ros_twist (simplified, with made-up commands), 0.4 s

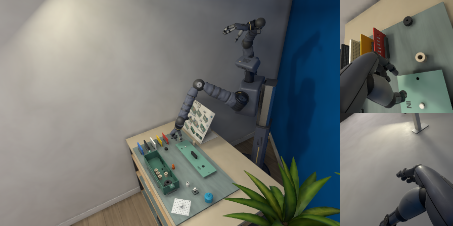R 222 9 826, 68 7 -73, 59 54 60, 96, tips 15 -12 123, 21 106 124, 4 106 125, -13 107 122, -28 104 102. L 479 481 84, -27 9 -96, -95 14 28, 23, tips 15 -21 124, 15 -74 125, 6 -43 74, -10 -41 66, -21 -39 59. Base. Camera -243 1629 1219, 47 -70 -53, -86 -51 -10

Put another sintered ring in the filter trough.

right_twist: {linear: {x: 0.000, y: -0.001, z: 0.000}, angular: {x: 0.00, y: 0.00, z: 0.00}}
right_gripper: {position: 0.096}
right_thumb: {thumb_x: 0.000, thumb_y: 0.000, thumb_z: 0.000}
right_index: {index_x: 0.000, index_y: 0.000, index_z: 0.000}
right_middle: {middle_x: 0.000, middle_y: 0.000, middle_z: 0.000}
right_ring: {ring_x: 0.000, ring_y: 0.000, ring_z: 0.000}
right_little: {little_x: 0.000, little_y: 0.000, little_z: 0.000}
left_twist: {linear: {x: 0.033, y: -0.144, z: -0.030}, angular: {x: 0.44, y: -0.52, z: -0.80}}
left_gripper: {position: 0.023}
left_thumb: {thumb_x: 0.000, thumb_y: 0.000, thumb_z: 0.000}
left_index: {index_x: 0.000, index_y: 0.000, index_z: 0.000}
left_middle: {middle_x: 0.000, middle_y: 0.000, middle_z: 0.000}
left_ring: {ring_x: 0.000, ring_y: 0.000, ring_z: 0.000}
left_little: {little_x: 0.000, little_y: 0.000, little_z: 0.000}
cmd_vel: {linear: {x: 0.000, y: 0.000}, angular: {z: 0.000}}
